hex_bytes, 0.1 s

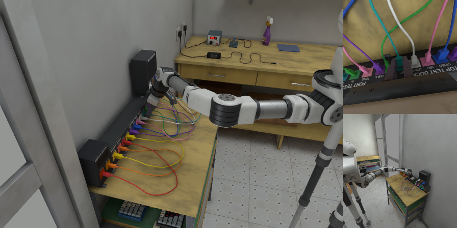R -117 663 999, -37 92 11, -28 0 -96, 16. Base. Camera 721, -1 56 83, 100 2 0

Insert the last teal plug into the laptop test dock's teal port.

7EB805808800800800FF8800800800
